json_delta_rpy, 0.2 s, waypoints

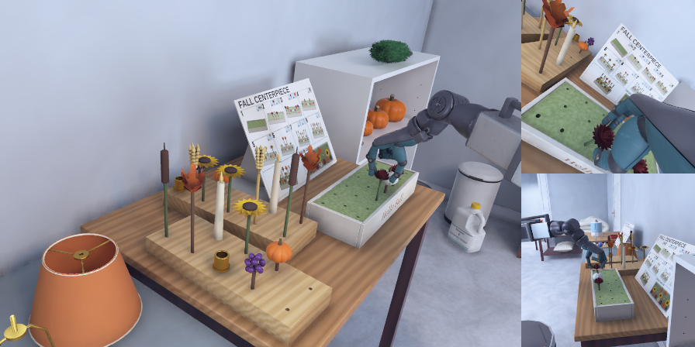R 472 -515 142, -1 -4 -100, 86 -50 1, 38, tips 15 18 122, 24 72 123, 6 72 124, -8 30 73, -17 31 65. Base. Camera 619 522 579, 14 -89 -42, -98 -19 9

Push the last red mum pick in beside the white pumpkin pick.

{"arm": {"position": {"x": -0.1, "y": -0.7, "z": -17.3}, "grip": 0.25, "thumb": {"thumb_x": 0.1, "thumb_y": 5.3, "thumb_z": -0.8}, "index": {"index_x": -0.2, "index_y": -2.3, "index_z": -0.2}, "middle": {"middle_x": -0.1, "middle_y": -1.8, "middle_z": -0.7}, "ring": {"ring_x": -0.2, "ring_y": 0.0, "ring_z": -1.2}, "little": {"little_x": 0.1, "little_y": 0.1, "little_z": 1.1}}}
